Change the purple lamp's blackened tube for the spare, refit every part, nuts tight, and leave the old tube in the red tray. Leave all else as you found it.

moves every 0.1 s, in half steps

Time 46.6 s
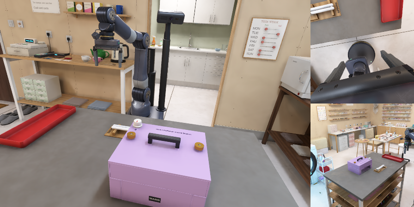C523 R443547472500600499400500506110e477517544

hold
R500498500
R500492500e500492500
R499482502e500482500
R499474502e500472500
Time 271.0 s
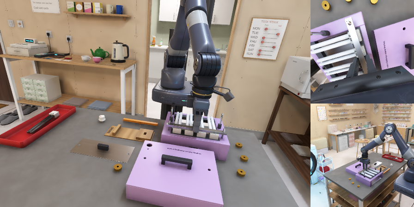C523 R543581387500600500482500402028e535466449

hold
hold
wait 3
R499478502500500500496
R504458502
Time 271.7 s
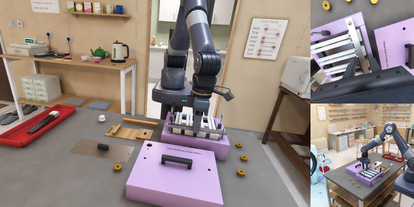C523 R543581387500600500482500402038e535465449

R521452497
R547458490
R578472483
R599488478
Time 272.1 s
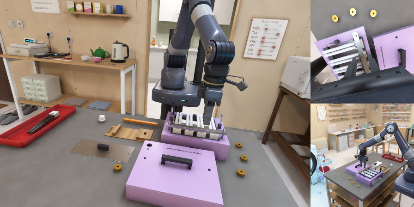C523 R550572385500600500482500402034e539464452

R606506477
R606518477
R600534479
R593548480
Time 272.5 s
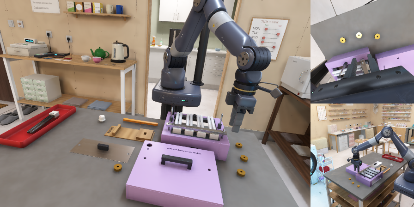C523 R576575379500600501482501402034e551472446

R573562483
R550568490498500499500
R527558496
R512540499
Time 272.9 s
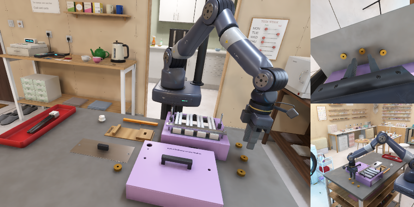C523 R588589377500600500482500402034e559482439

R501520503
hold
hold
hold
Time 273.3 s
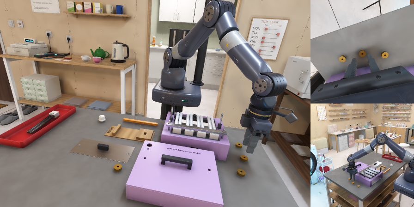C523 R589592377500600500482500402034e560484439

R497498501
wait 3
R499512502
R498530504
R496544503
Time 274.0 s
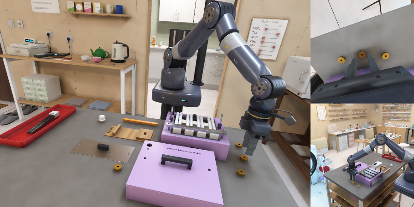C523 R588595377500600500482500402034e560485438

R497546501
R499538502
R499526502
R498512504
